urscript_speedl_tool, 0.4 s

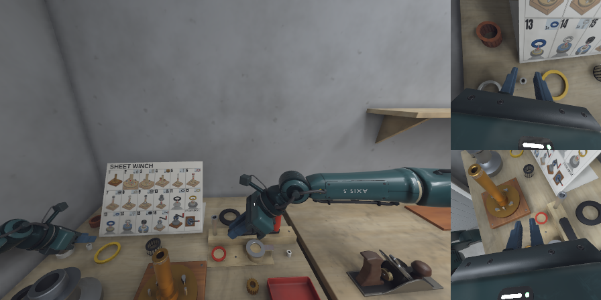R 23 354 324, -65 75 10, 16 0 99, 16. L -511 493 417, 20 76 62, 96 -2 -29, 34. Base. Head -18 19. Camera 543, 0 33 94, 100 0 0

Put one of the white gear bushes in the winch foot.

speedl(in_tool([0.000, 0.000, 0.000, 0.00, 0.00, 0.00]), a=5) # right
rq_move(218) # right
speedl(in_tool([-0.033, -0.002, 0.018, 0.00, 0.00, 0.00]), a=5) # left
rq_move(177) # left
set_base([0.000, 0.000, 0.000])
set_head([0.00, 0.00])
